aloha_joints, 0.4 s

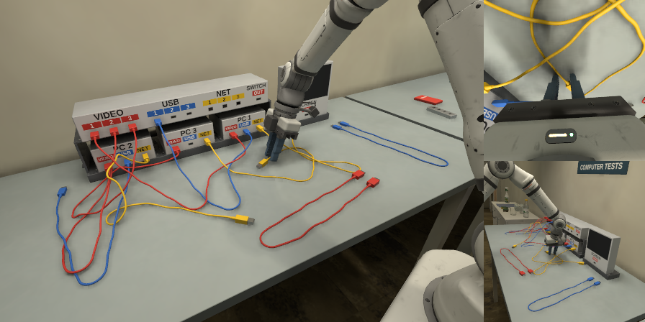R joints 19 33 103 25 47 -107, 586 -111 19, 10 29 -95, -94 34 0, 22. Torso joints 404. Camera 141 381 412, 65 -55 -53, -67 -74 -5
[0.336, 0.571, 1.800, 0.437, 0.818, -1.869, 0.20, 0.404]

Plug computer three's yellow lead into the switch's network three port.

[0.367, 0.546, 1.749, 0.488, 0.966, -2.015, 0.20, 0.404]
